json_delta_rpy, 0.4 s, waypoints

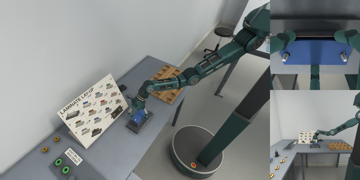R 363 529 64, -2 0 -100, -32 -95 1, 76, tips 0 -46 152, 40 23 152, -42 24 153. Base. Camera -84 947 934, 52 -46 -72, -66 -75 -1

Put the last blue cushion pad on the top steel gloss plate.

{"arm": {"position": {"x": 0.0, "y": 0.0, "z": -10.0}, "rotation": {"roll": 0.1, "pitch": -0.1, "yaw": 0.0}, "grip": 0.42, "thumb": {"thumb_x": 0.0, "thumb_y": 2.7, "thumb_z": -0.4}, "index": {"index_x": -4.1, "index_y": -2.5, "index_z": -0.6}, "middle": {"middle_x": 6.1, "middle_y": -3.8, "middle_z": -0.8}}, "base": {"forward": -0.1, "left": 0.0, "turn_left": 0.0}}
